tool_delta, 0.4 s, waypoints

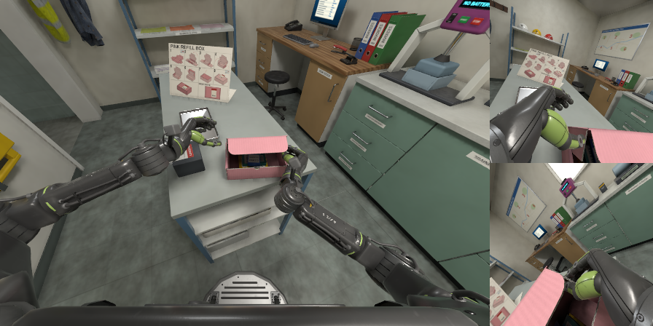R 152 422 442, -34 17 92, 94 1 35, 0, tips 16 37 125, 21 52 126, 4 53 125, -12 51 121, -24 50 109. L -101 348 441, 77 49 40, 29 28 -91, 67, tips 15 -6 124, 21 -88 125, 4 -87 125, -13 -88 122, -27 -90 109. Base. Head 0 49. Camera 1386, 0 75 66, 100 0 0

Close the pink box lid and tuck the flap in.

R496499502501499500499t501507498i499494497m500499500r500499499l492500501 L529503530480476509499t500500500i500500500m500500500r500500500l500500500 B500500500
